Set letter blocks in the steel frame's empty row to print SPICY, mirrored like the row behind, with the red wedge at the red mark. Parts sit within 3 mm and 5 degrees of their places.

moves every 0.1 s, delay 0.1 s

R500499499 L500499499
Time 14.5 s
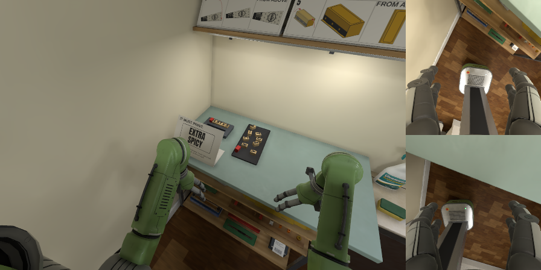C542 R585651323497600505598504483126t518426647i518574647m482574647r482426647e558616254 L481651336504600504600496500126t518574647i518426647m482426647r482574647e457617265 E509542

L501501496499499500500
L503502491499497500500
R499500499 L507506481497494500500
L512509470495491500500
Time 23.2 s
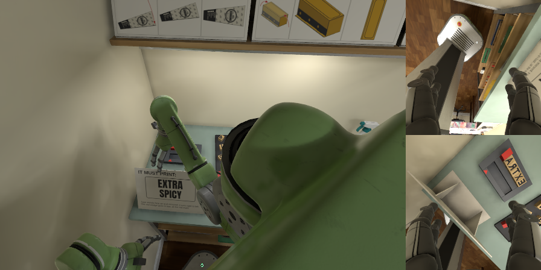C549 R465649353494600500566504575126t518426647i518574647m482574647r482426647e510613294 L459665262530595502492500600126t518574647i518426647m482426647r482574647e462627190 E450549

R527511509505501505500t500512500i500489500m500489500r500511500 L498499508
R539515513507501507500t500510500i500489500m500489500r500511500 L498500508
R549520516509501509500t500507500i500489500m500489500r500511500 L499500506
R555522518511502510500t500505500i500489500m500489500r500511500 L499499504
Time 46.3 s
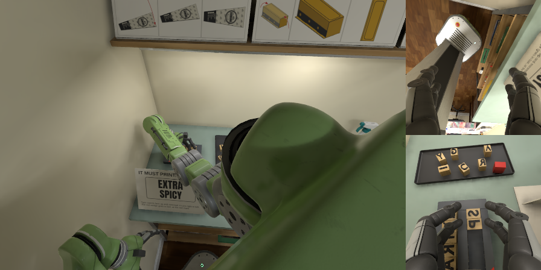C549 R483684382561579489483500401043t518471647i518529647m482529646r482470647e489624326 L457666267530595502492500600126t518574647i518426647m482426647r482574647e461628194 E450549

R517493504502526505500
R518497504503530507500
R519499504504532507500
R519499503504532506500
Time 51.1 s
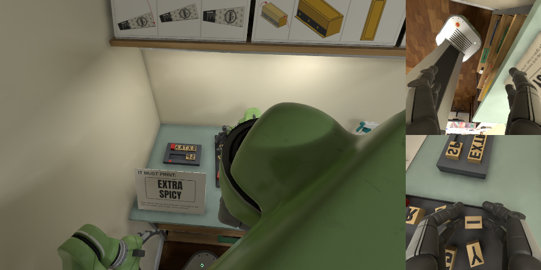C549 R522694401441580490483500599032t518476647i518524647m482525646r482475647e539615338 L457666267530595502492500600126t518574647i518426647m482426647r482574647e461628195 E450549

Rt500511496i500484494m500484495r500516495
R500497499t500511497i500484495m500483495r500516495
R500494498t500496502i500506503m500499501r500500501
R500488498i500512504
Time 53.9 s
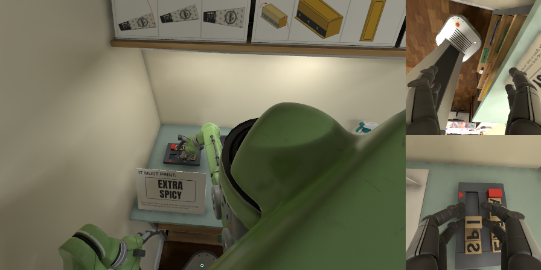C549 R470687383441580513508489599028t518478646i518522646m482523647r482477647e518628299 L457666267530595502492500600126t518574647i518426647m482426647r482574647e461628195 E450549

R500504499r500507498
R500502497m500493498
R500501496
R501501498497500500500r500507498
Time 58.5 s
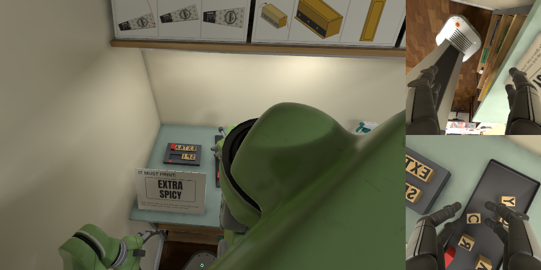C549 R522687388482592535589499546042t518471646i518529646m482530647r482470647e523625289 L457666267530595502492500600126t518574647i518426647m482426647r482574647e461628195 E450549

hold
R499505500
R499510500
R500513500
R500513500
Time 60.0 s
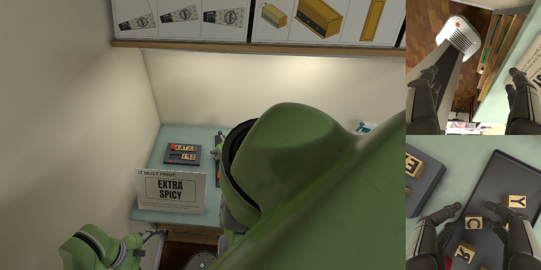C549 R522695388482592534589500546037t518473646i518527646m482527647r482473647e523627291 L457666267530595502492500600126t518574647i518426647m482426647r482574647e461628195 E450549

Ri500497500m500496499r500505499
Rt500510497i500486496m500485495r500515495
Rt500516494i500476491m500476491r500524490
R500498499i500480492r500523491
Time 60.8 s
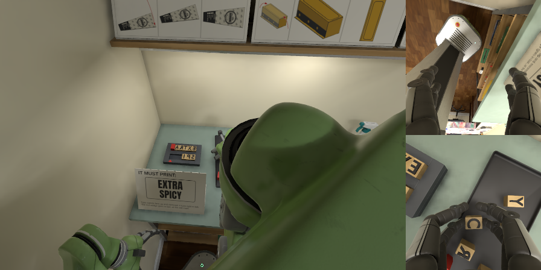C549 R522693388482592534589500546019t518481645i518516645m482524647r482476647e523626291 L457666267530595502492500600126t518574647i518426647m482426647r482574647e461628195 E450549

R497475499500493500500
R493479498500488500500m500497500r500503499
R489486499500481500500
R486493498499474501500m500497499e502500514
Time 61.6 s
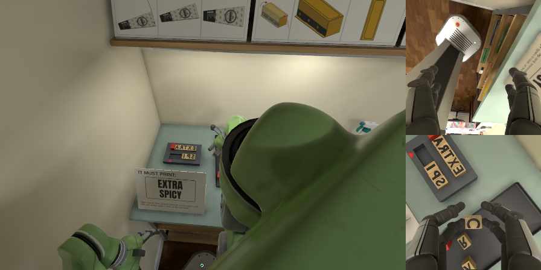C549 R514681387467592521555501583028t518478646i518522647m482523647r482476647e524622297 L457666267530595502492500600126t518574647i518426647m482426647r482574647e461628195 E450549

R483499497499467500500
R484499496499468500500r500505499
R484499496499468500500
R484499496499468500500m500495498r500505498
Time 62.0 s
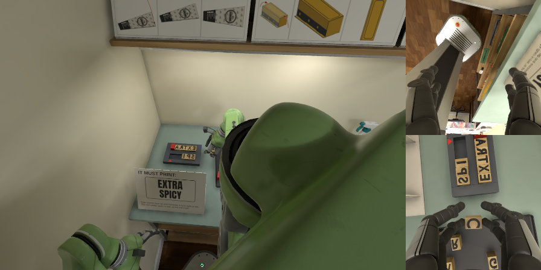C549 R506681385462592502510502599028t518478646i518522647m482523647r482476647e524620307 L457666267530595502492500600126t518574647i518426647m482426647r482574647e461628195 E450549

R484498496499468500500r500505498
R485499496499467500500
R485499496499467500500r500506499
R486499496499468500500
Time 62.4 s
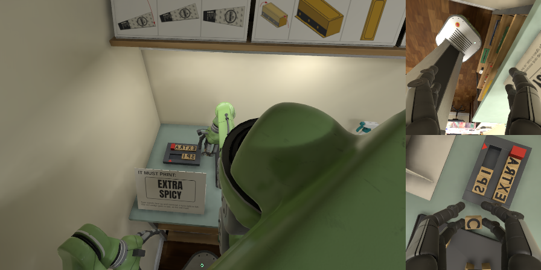C549 R500681383465592483463504593028t518478646i518522647m482523647r482477646e521617317 L457666267530595502492500600126t518574647i518426647m482426647r482574647e461628195 E450549

R486499496499468499500
R486499496499468499500m500494499
R486498497500468499500
R486498497500468500500r500506498e484499513 Le500499500
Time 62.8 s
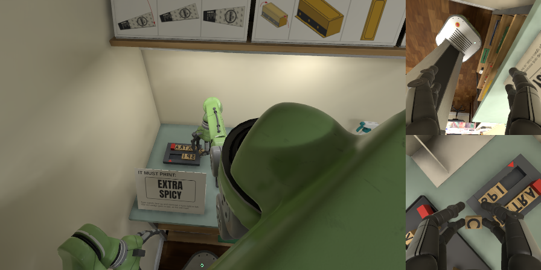C549 R494682381478592467424506565028t518478646i518522647m482523647r482477647e516614326 L457666267530595502492500600126t518574647i518426647m482426647r482574647e461628195 E450549

R487498497500468500500r500507498
R487499497500468499500
R487499498500468499500m500493498
R487499498500467499500
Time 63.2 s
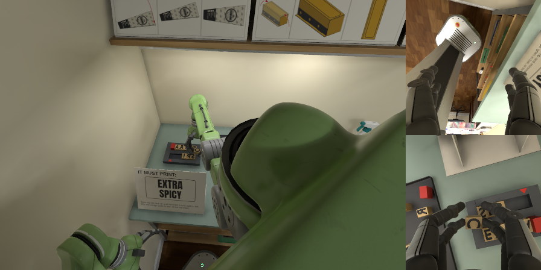C549 R489681381497592461403506523028t518478646i518522647m482523647r482477647e509613330 L457665267530595502492500600126t518574647i518426647m482426647r482574647e461627194 E450549

R486499498500467499500
R487499498500468499500
R487499498501468499500e483499496
R487499498501468499500r500507498
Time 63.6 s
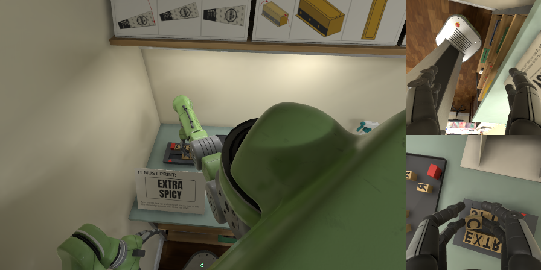C549 R484681380519592464405508470028t518478646i518522647m482523647r482477647e499613331 L457665267530595502492500600126t518574647i518426647m482426647r482574647e461627194 E450549

R487499499501468500500m500492498
R487499499500468500500
R487499500501467499500r500508498
R487499500501467499500
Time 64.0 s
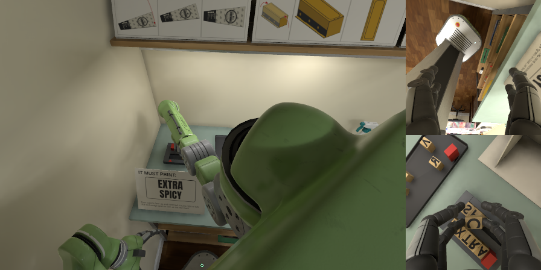C549 R478681381533592478429509430028t518478646i518522647m482523647r482477647e494618327 L457666267530595502492500600126t518574647i518426647m482426647r482574647e461627194 E450549

R487499500501468500500
R487499500501469500500
R487501500501470500500m500491498
R489503500501475500500
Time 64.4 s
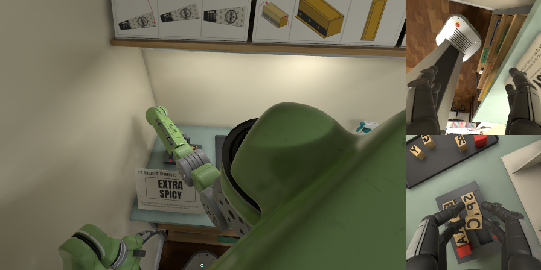C549 R474681382540592494463510407028t518478646i518522647m482523647r482477647e492623322 L457666267530595502492500600126t518574647i518426647m482426647r482574647e461627194 E450549

R492506501500481500500
R496508500500488500500m500491497
R499507500
R500505499r500509498
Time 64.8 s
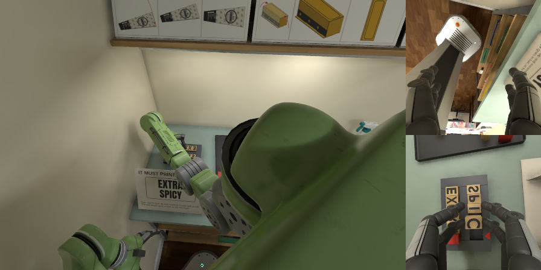C549 R470684383540591506492510401028t518478646i518522647m482523647r482477647e492627318 L457666267530595502492500600126t518574647i518426647m482426647r482574647e461627195 E450549

hold
hold
hold
R502503498501500502500
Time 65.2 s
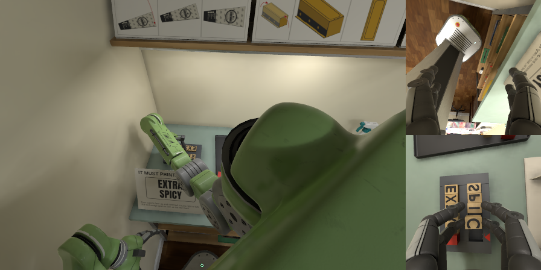C549 R470685383540592506492510401028t518478646i518522647m482522646r482477647e492628317 L457666267530595502492500600126t518574647i518426647m482426647r482574647e461627194 E450549

R503508497501500503500r500510497
R503509498
R501507499500500500500
R499505499500500498500r500510497
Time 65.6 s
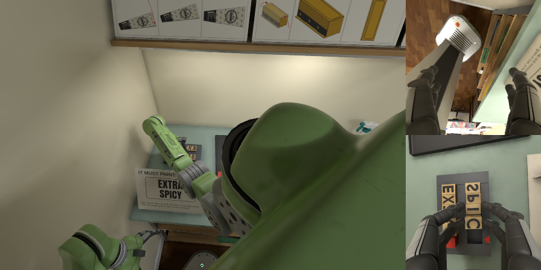C549 R471688383538592507492511401028t518478646i518522647m482523646r482477647e493629316 L457666267530595502492500600126t518574647i518426647m482426647r482574647e461627195 E450549

R499503499
R499502498500500499500
R500501496r500510497
R501501498497500500500m500490498
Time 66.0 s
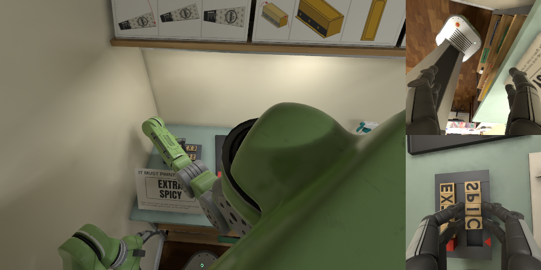C549 R470690382540592507492511401028t518478646i518522647m482523647r482477647e492629317 L457666267530595502492500600126t518574647i518426647m482426647r482574647e461627194 E450549

R502502500494500500500
R503502501493500501500r500511497
R503501502493500501500
R503501501
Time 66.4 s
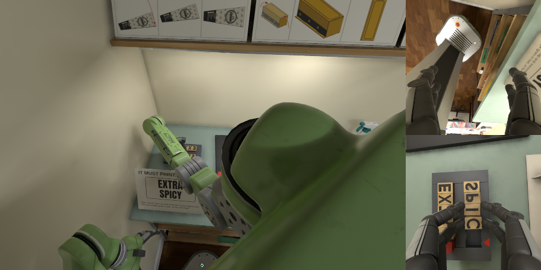C549 R470691383539592501492504400028t518478646i518522647m482522647r482477647e491627320 L457666267530595502492500600126t518574647i518426647m482426647r482574647e461628195 E450549

R502501500r500512497
hold
R501501499
hold
hold
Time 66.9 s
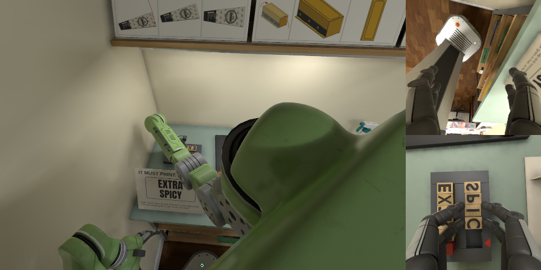C549 R471691383539592497492500400028t518478646i518522647m482523647r482477647e491626322 L457666267530595502492500600126t518574647i518426647m482426647r482574647e461628195 E450549

R500499499500500500500
Rm500490497
Rr500512497
hold
Rt500496500i500505500m500495497r500507497
R501500499t500493500i500508500m500498498r500503498
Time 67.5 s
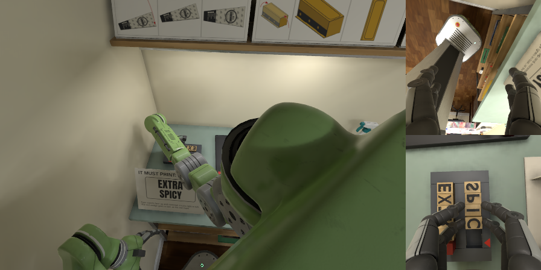C549 R471691383538592497492500400030t518477646i518523647m482523647r482478647e491625322 L457666267530595502492500600126t518574647i518426647m482426647r482574647e461627195 E450549

Rm500499498r500501498
Rm500500499r500500499
Ri500501500m500501499r500499499
Rr500498500
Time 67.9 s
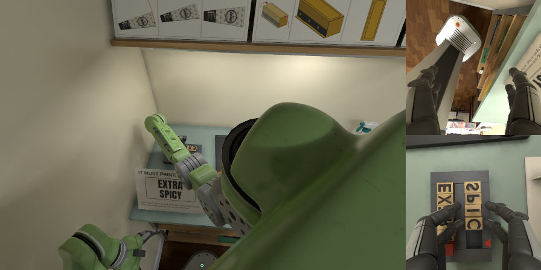C549 R471691383539592497492500400043t518471646i518529647m482525645r482476645e491626322 L457666267530595502492500600126t518574647i518426647m482426647r482574647e461627194 E450549

Rm500502500r500497500
Rm500503501r500496501
Rm500504501r500496501
Rm500503501r500497501
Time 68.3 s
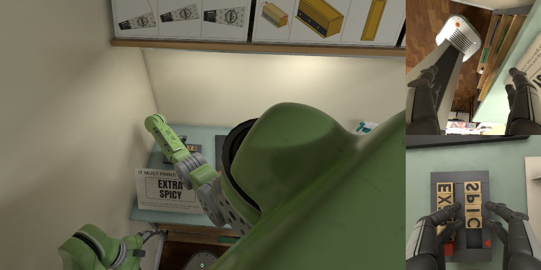C549 R471691383539592497492500400043t518471646i518529647m482527646r482473646e491626322 L457666267530595502492500600126t518574647i518426647m482426647r482574647e461627194 E450549

hold
R500498499r500498501
R501496499r500498501
R501492499500501499500
R503487499500503499500
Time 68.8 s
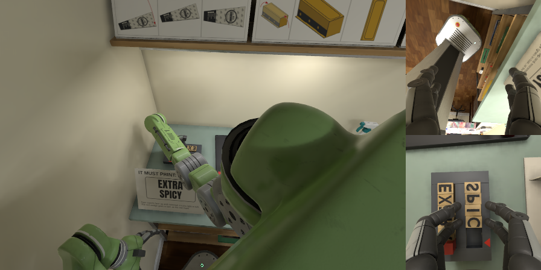C549 R471690383539592497492500400043t518471646i518529647m482529646r482470647e491625322 L457666267530595502492500600126t518574647i518426647m482426647r482574647e461627194 E450549

R505483499500508499500
R509485499500515499500
R512489501500521499500
R515494502499527498500
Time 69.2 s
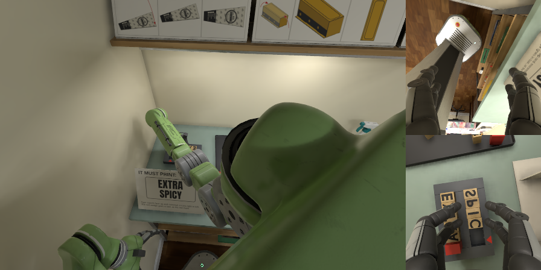C549 R474684383539592489472501404043t518471646i518529647m482529646r482470647e492621325 L457666267530595502492500600126t518574647i518426647m482426647r482574647e461627195 E450549

R517497503499531498500
R517498503499532498500
R517498502499531498500
R518498502498532498500
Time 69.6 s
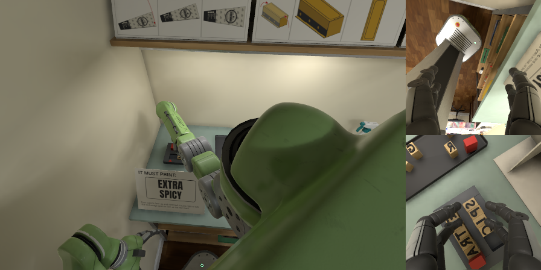C549 R481683384532590471433501426043t518471646i518529647m482529646r482470647e494613333 L457666267530595502492500600126t518574647i518426647m482426647r482574647e461627194 E450549

R518499503498532499500
R517499503498532499500
R517498503498532499500e517488517
R517498504498532499500e519494514
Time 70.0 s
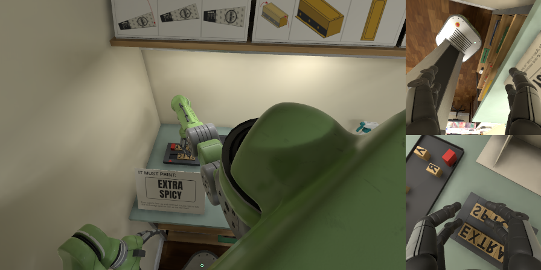C549 R487683385519589458409500459043t518471646i518529647m482529646r482470647e498608340 L457666267530595502492500600126t518574647i518426647m482426647r482574647e461627194 E450549

R517498504498532500500e521496511
R517499504498531500500e522497509
R517498504498531500500e523500505
R517499504498532500500e524502502
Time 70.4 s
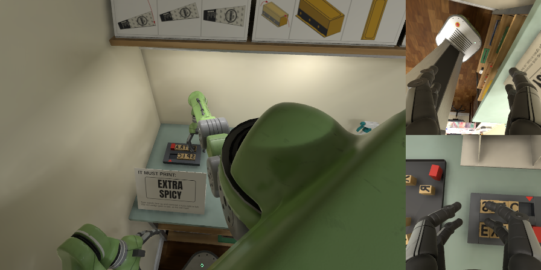C549 R493683387498587451400500505043t518471646i518529647m482529646r482470647e507605345 L457665267530595502492500600126t518574647i518426647m482426647r482574647e461627194 E450549

R517498505498532501500e525505498
R518499505498532501500e525507496
R518499504497531502500e524506494
R518498505497531503500e524505493
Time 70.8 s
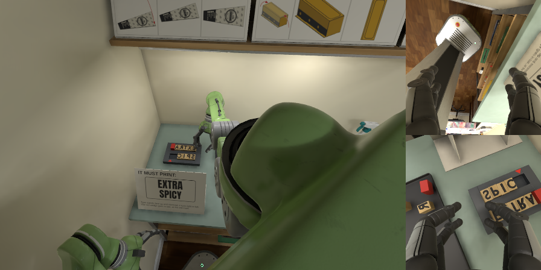C549 R501683390471585455416500555043t518471646i518529647m482529646r482470647e520608344 L457666267530595502492500600126t518574647i518426647m482426647r482574647e461627194 E450549

R518498505497532503500e524510490
R519499505497532504500e523513487
R519499505497531505500
R519498505497531505500
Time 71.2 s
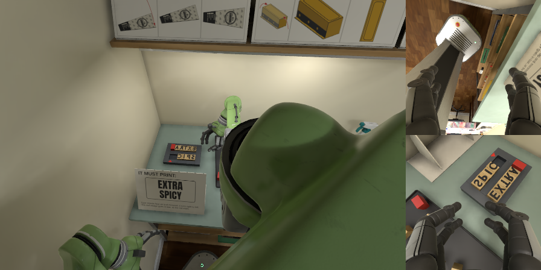C549 R507684393451581468445500583043t518471646i518529647m482529646r482470647e527612340 L457667267530595502492500600126t518574647i518426647m482426647r482574647e461628194 E450549

R520499505498531506500
R520499505499531506500
R520499504500531506500
R520499504500532506500
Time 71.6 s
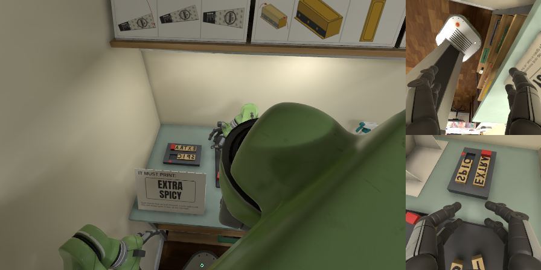C549 R514683397435576492487500599043t518471646i518529647m482529646r482470647e535616331 L457667267530595502492500600126t518574647i518426647m482426647r482574647e461628194 E450549

R519499504501531506500
R519499504502531506500
R519499503502531506500
R520499503503532506500
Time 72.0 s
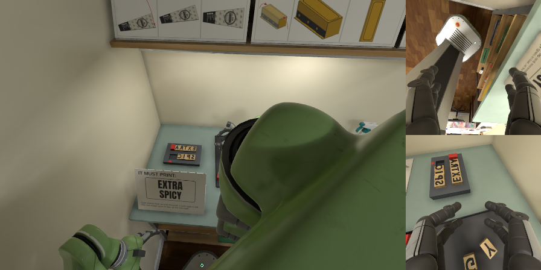C549 R524683401433569528538500592043t518471646i518529647m482529646r482470647e536625314 L457667267530595502492500600126t518574647i518426647m482426647r482574647e461628195 E450549

R520499503504532505500
R519500502504531505500
R518500502504531504500
R517501503505529503500
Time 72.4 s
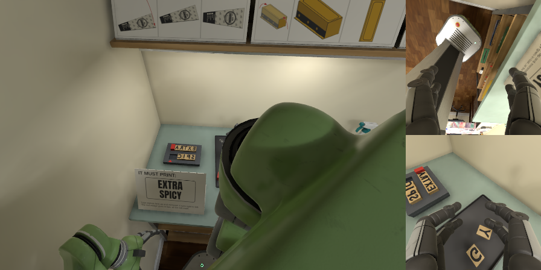C549 R531683403445563555571500570043t518471646i518529647m482529646r482470647e533629302 L457667267530595502492500600126t518574647i518426647m482426647r482574647e461628195 E450549

R515503502505526502500
R511505501504520502500
R506507500503513501500
R503507500501506500500
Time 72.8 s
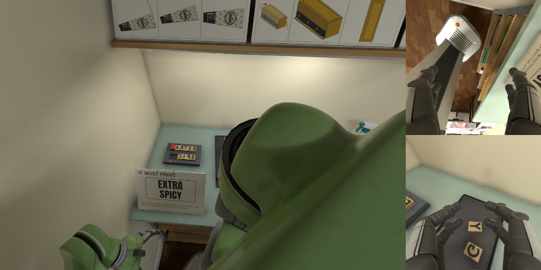C549 R538684405465558574591500542043t518471646i518529647m482529646r482470647e527632291 L457667267530595502492500600126t518574647i518426647m482426647r482574647e461628195 E450549

R501506500
R500503500
R499501499
hold
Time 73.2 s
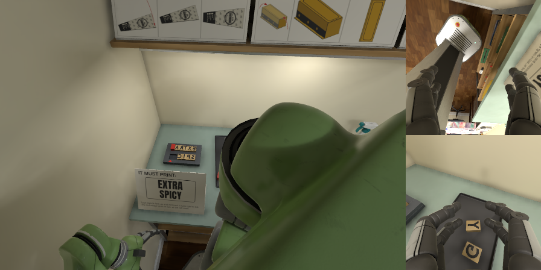C549 R538686405468558575592500539043t518471646i518529647m482529646r482470647e527633290 L457667267530595502492500600126t518574647i518426647m482426647r482574647e461628195 E450549

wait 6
R499499499
hold
hold
hold
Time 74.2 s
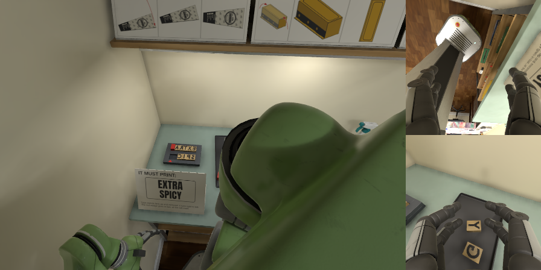C549 R538686405468558575592500539043t518471646i518529647m482529646r482470647e527633290 L457667267530595502492500600126t518574647i518426647m482426647r482574647e461628195 E450549

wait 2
R500504500
R500509500
R500512500
R500513500
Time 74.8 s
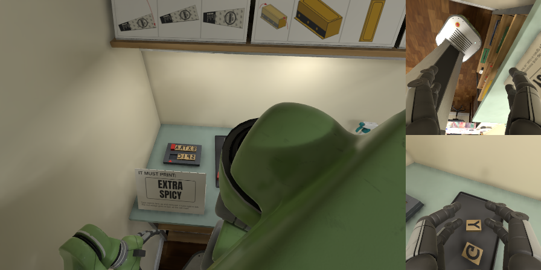C549 R538690405468558575592500539043t518471646i518529647m482529646r482470647e527634291 L457667267530595502492500600126t518574647i518426647m482426647r482574647e461628195 E450549

R500512500
R500509499
R500505499
R499502499
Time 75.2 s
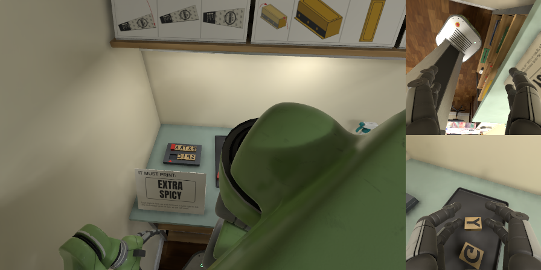C549 R538694405468558575592500539043t518471646i518529647m482529646r482470647e527635292 L457667267530595502492500600126t518574647i518426647m482426647r482574647e461628195 E450549

R499500499501500500500
hold
hold
hold
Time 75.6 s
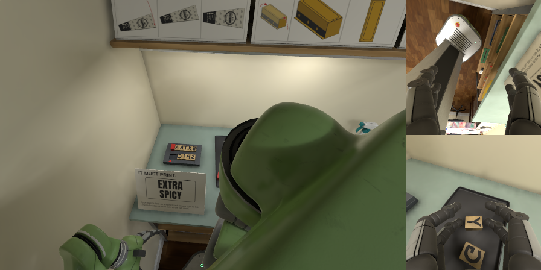C549 R538694406468557576592500539043t518471646i518529647m482529646r482470647e527635291 L457667267530595502492500600126t518574647i518426647m482426647r482574647e461628195 E450549

Rt500502500i500497500m500498500r500504499
Rt500505500i500495500m500496500r500506499
Ri500495500r500506500
Rt500505500i500495500m500496500r500505500
Rt500501500i500499500m500499500r500500501
Rt500505499i500491498m500492499r500508498
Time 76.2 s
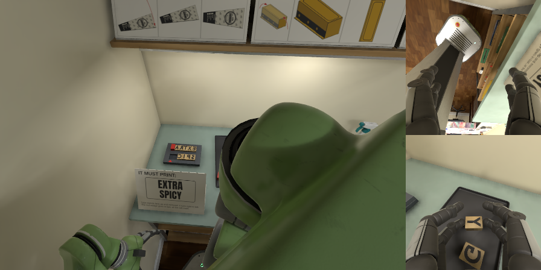C549 R538694406468557576592500539032t518476646i518524647m482526646r482476647e527635291 L457667267530595502492500600126t518574647i518426647m482426647r482574647e461628195 E450549

R500498499t500511496i500484494m500484495r500517494
R500495499t500513495i500480492m500480493r500521492
R500491499t500496501i500506502m500499500r500500501
R500485499t500491504m500499501r500499501
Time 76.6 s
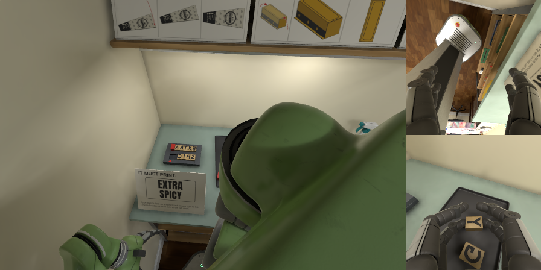C549 R538694406468557576592500539007t518487643i518509642m482523646r482478646e527635291 L457667267530595502492500600126t518574647i518426647m482426647r482574647e461628195 E450549

R499479498
R493475497500497500500m500497500
R484477495500494499500
R471482493501489499500r500502499
